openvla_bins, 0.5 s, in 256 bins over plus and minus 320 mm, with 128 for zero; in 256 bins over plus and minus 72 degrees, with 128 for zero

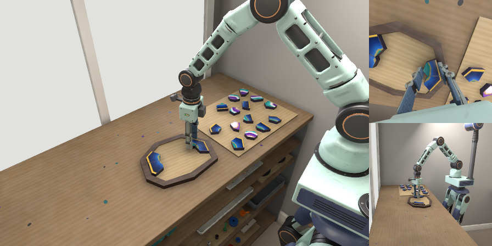R 29 66 1088, 2 80 60, 37 -57 74, 46. Base. Camera 754, -1 -80 -61

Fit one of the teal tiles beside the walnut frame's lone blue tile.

128 128 128 128 128 128 114 128 128 128
